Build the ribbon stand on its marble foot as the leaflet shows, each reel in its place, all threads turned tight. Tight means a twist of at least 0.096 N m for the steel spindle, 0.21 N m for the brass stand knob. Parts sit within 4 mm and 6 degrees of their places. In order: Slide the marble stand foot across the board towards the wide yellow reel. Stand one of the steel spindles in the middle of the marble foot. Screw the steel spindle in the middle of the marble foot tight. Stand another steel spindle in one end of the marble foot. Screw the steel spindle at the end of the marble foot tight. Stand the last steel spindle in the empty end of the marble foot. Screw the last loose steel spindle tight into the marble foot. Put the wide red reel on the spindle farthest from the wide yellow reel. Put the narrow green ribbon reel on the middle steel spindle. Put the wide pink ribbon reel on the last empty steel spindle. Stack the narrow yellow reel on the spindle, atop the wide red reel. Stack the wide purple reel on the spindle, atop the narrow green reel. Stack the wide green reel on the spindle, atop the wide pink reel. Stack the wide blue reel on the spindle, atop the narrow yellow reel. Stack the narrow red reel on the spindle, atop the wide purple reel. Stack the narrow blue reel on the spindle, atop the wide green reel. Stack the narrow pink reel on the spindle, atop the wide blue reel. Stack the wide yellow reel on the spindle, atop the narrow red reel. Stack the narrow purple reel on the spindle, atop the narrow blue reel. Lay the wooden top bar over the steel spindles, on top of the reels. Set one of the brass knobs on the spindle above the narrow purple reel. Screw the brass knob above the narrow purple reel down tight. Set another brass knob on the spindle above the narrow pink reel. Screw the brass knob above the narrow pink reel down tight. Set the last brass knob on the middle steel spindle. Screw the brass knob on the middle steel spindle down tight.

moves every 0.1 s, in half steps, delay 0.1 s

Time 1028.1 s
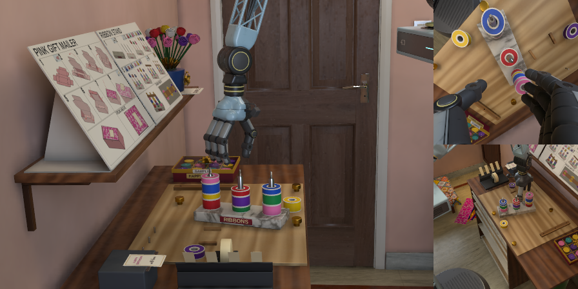C515 R510620682494600497420494440081t500446676i530549678m500551678r470549678e558445698

R600510511500542496500t500493500m500506500
R597530512500540496500t500497500
R592552509500536496500
R583572508501532498500
R573584509501530498500
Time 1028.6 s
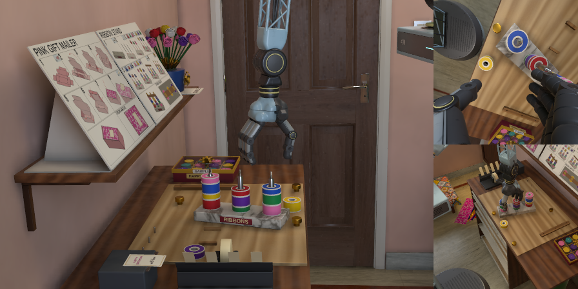C515 R536625685496600499404496474100t500437676i530560678m500560678r470560678e559442689

R563588506501526498500
R552582506501520498500
R535568504500512500500
R515550502500506500500
R504528500
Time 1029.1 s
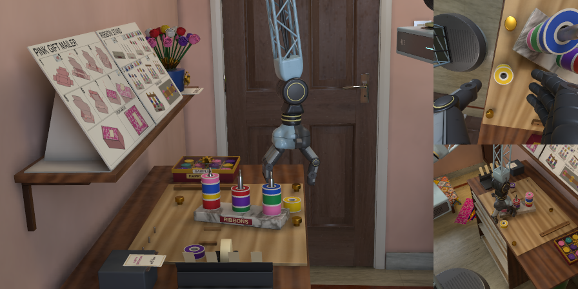C515 R551646687497600500400497495100t500437676i530560678m500560678r470560678e549462684

R500510500
hold
hold
R499516502t500503500i500499500r500499500
R500534500t500506500i500495500m500497500r500496500
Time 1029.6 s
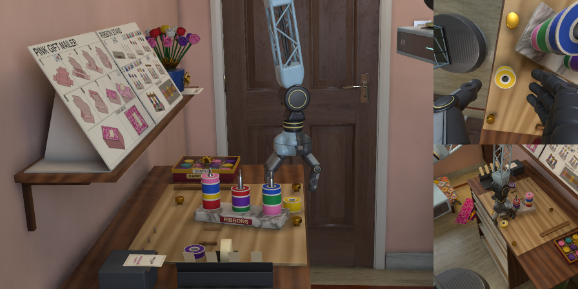C515 R552650687497600500400497496100t500437676i530560678m500560678r470560678e548465684

R498540499t500509500i500492500m500493500r500492500
R500536500t500511500i500490500m500490500r500490500
R499530502i500489500m500489500r500489500
R500524500t500506500i500488500m500489500r500489500
R500516500t500506500i500488500m500488500r500488500
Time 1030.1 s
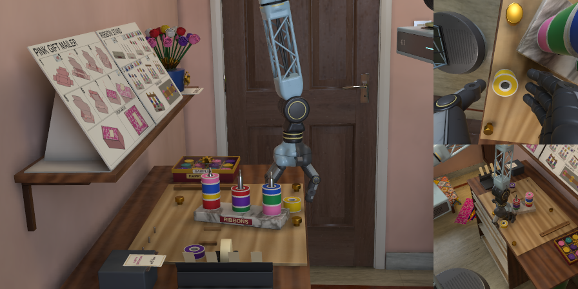C515 R552659687497600500400497496080t500448676i530550678m500551678r470550678e545475683

R500508500t500508500i500488500m500488500r500488500
Rt500510500i500495500m500488500r500490500
R500500500t500512500i500495500m500495500r500495500
Rt500502500i500499500r500499500
R500496500t500504499i500495500m500497499r500496500
